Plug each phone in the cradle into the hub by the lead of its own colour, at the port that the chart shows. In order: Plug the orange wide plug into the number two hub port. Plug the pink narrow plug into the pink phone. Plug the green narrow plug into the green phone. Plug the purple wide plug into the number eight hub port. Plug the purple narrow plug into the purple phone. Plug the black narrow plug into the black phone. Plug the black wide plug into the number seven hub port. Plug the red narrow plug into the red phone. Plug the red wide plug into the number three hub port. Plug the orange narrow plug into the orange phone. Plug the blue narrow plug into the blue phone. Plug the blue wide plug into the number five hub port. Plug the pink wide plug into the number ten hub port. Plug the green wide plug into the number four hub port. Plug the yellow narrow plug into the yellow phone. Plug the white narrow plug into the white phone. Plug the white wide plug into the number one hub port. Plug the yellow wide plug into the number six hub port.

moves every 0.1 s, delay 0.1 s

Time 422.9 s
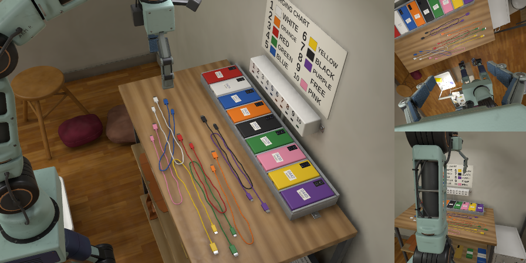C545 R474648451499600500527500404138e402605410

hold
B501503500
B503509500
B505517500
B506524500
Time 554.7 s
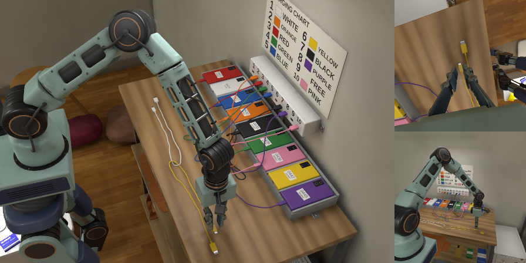C545 R508761418500600497406499466019e460627459

R500514501
hold
hold
hold
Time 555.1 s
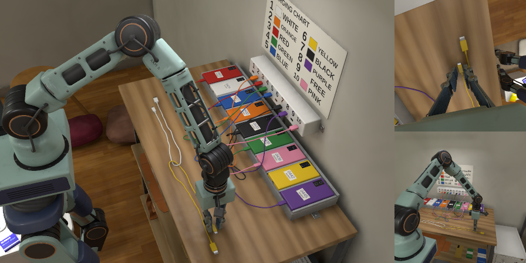C545 R507766419500600496406499466019e462631460

R500500500
R500500500500501500481
hold
hold
hold
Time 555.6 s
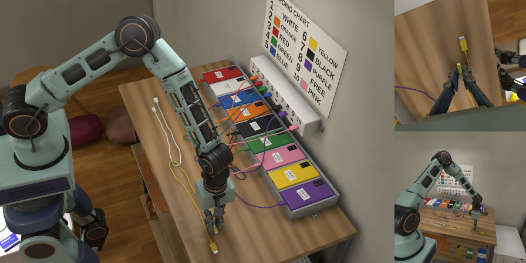C545 R507766419500600496406499467011e462631460

hold
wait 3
R500488500500499500500
R501475502500496500500
R507464508500486500500
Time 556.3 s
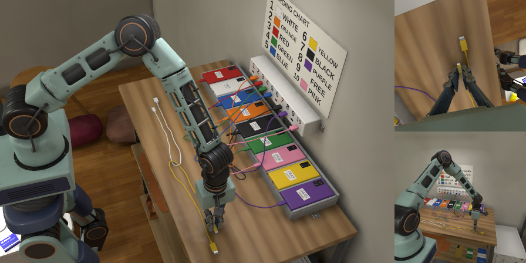C545 R507766419500600496406499467011e462629460

R515461515500475500500
R525466523499466500500
R531474529499460500500
R532480531500459499500
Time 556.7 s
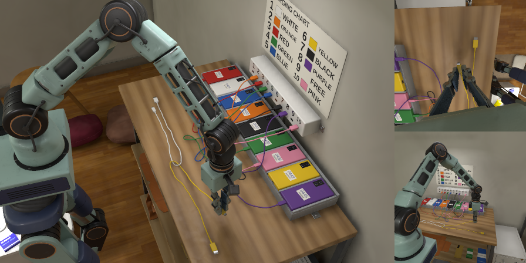C545 R514749425503600497423500437011e455621461

R532484530500459499500e501500500
R532489530500458499500e505506499
R533496531500458499500e510511496
R530514525501461499500e516519492
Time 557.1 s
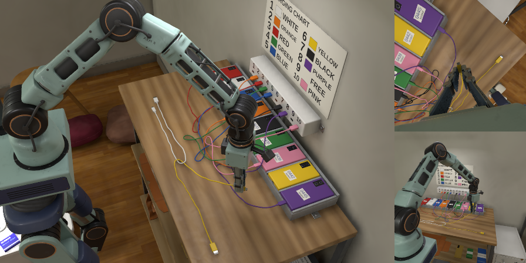C545 R526742437505600498468500405011e456622462

R526530518501464499500e521527490
R522537512501472498500e520529490
R519531508501482498500e517526493
R516518506501491499500
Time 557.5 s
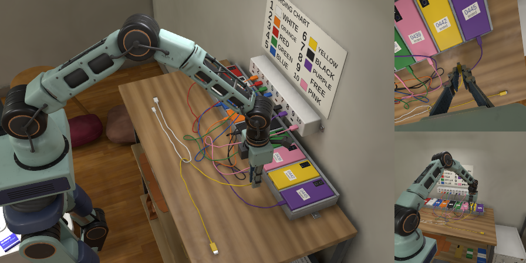C545 R539750447505600502525501403011e464633458

R515508506
R510503503
R503501501
hold
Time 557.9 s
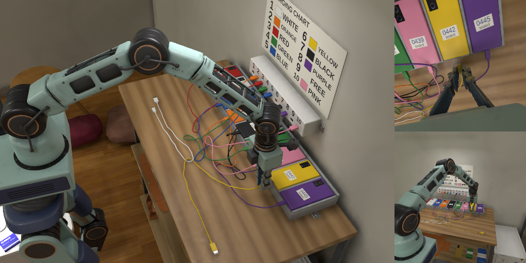C545 R546757450505600504536501407011e468640457

hold
R505499502
R509499504499500500500
R509500504
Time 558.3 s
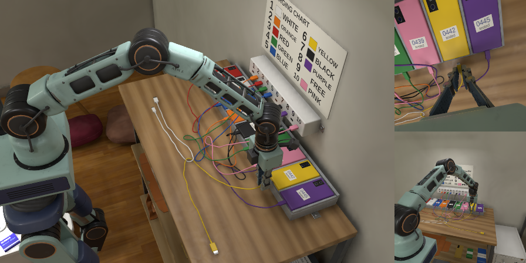C545 R547757451506600504536501407011e468641457

R508500503
R508500502
R508500502
R508500503
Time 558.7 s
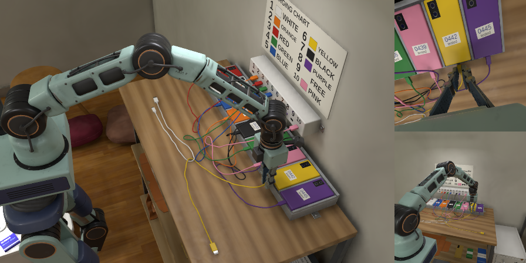C545 R550757452505600503536501407011e470644458

R508500503
R508500503
R504500502
R500500500
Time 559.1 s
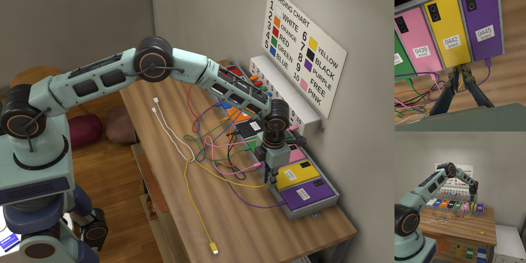C545 R551757452504600503536501407011e471646458

R497500499
R496500499
hold
R498499499500500500500
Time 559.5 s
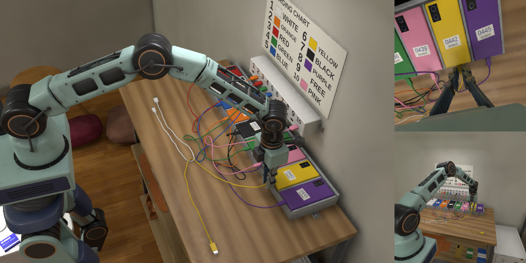C545 R550757452506600503536501407011e470644458

hold
hold
R498499499500500501510
R498499499500500501508
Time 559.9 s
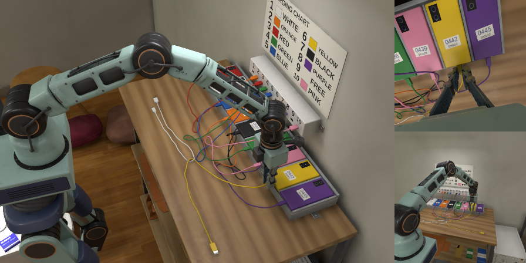C545 R550757452507600503536500407011e470643458

hold
R500500500
R500499500
R500489500
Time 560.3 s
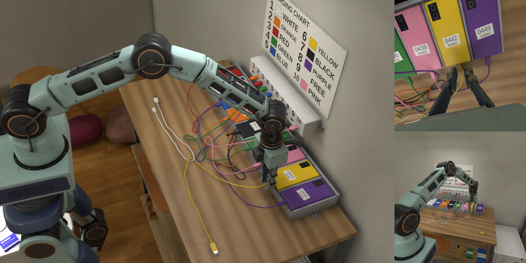C545 R550757452506600503536501407019e470644458

R500477500
R500464500500497500500
R498455500500493500500
R493449505500490500500
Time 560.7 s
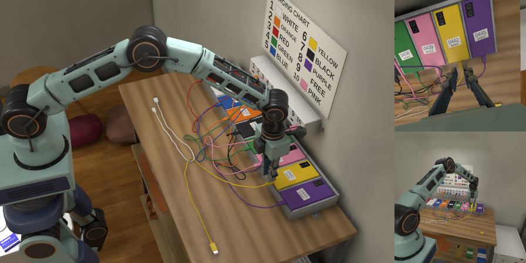C545 R550745452506600503539501408019e467638458

R485450514500488500500
R473467528499485501500
R463490540499484501500
R459505546500483501500
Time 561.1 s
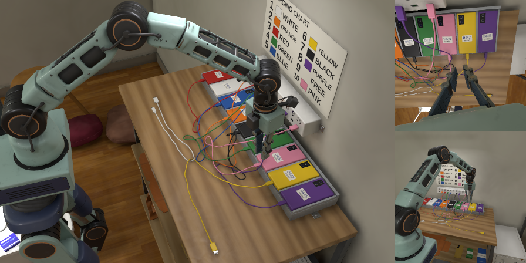C545 R541728460506600504557500418019e458624459

R458510546500482501500e478481518
R457512545500481501500e479485518
R458512545500481501500
R458512546499480501500
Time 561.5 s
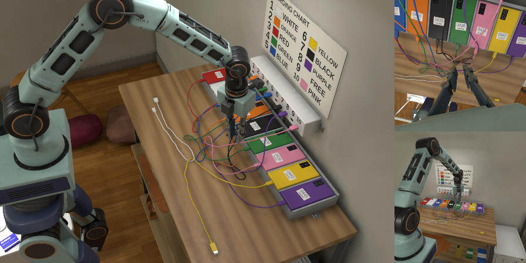C545 R522732480504600505577500436019e448614467

R459512545499480501500
R458513545500479501500
R458513545500479501500
R458512546500479501500
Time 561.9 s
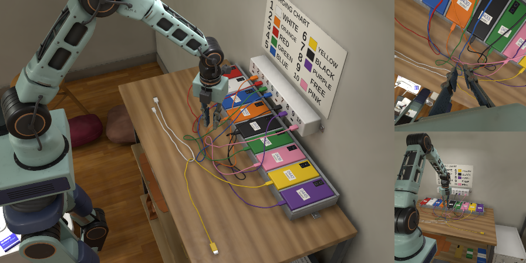C545 R504737500502600505593500464019e440610473

R459511545500480501500
R458512546500480501500
R459512545499481500500
R458513545500482500500
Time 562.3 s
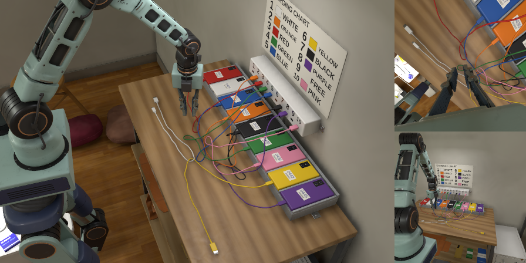C545 R486742520500600505600500493019e435610480

R457512546500482501500
R459512545500484500500e487507526
R458512545500485500500
R461511542500487500500
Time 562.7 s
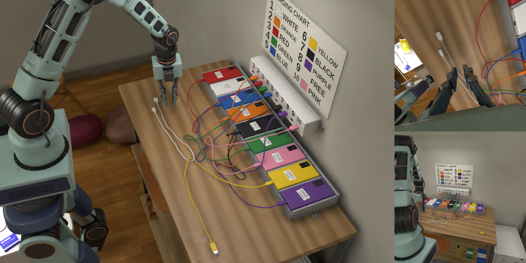C545 R467748540499600504598500520019e430612491

R466510537500489500500
R471509532501492500500
R476508526501494500500
R483508518
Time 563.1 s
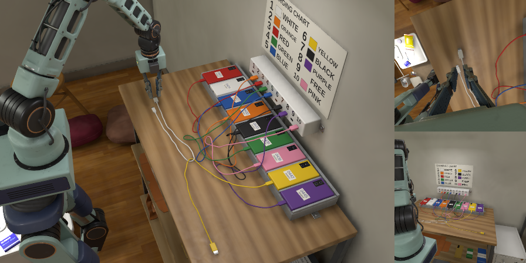C545 R453752555499600503594500534019e425616501

R489508512500499501500
R495505506
hold
hold
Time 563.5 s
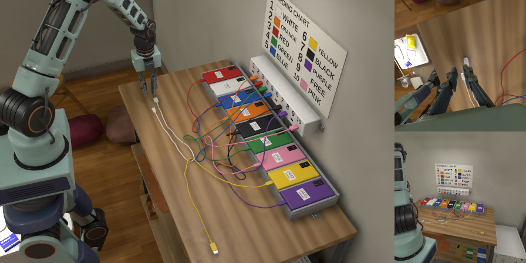C545 R449755559498600503593501536019e424619505

R497514492500499499500
R495528485500498499500
R496528489500498500500
R499519496
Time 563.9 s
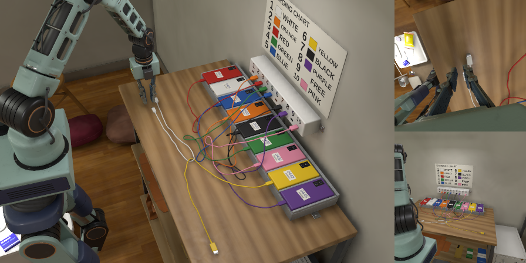C545 R447761556499600503593500537019e425621506

R502511500
R505504501
R506500501
R506501499
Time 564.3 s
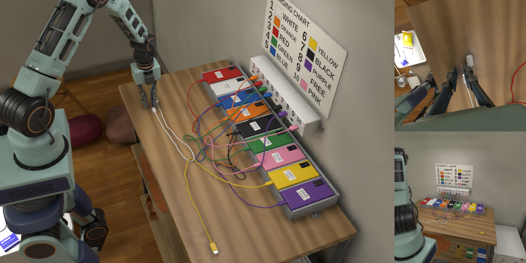C545 R448766555498600503592500538019e427624507

R507501491
R509501482
R509501480
R506500484
